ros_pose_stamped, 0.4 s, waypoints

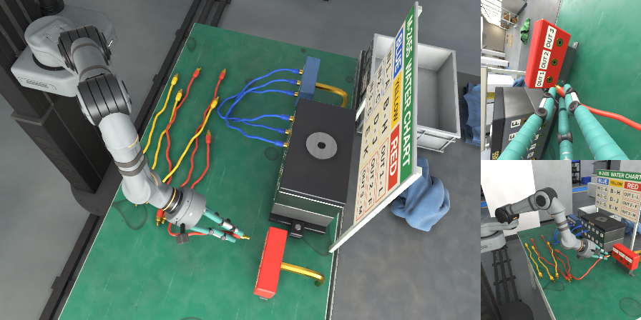R 687 -353 113, 81 -2 -58, -31 -86 -41, 21. Base. Camera 717 -647 1081, -6 48 -88, 97 23 6
pose: {position: {x: 0.6871, y: -0.3526, z: 0.1133}, orientation: {x: -0.855, y: 0.243, z: -0.444, w: 0.114}}
gripper: {position: 0.0207}
base: {forward: 0.0000, left: 0.0000, turn_left: 0.000}

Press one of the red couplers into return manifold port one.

pose: {position: {x: 0.7142, y: -0.3480, z: 0.1049}, orientation: {x: -0.856, y: 0.236, z: -0.444, w: 0.119}}
gripper: {position: 0.0097}
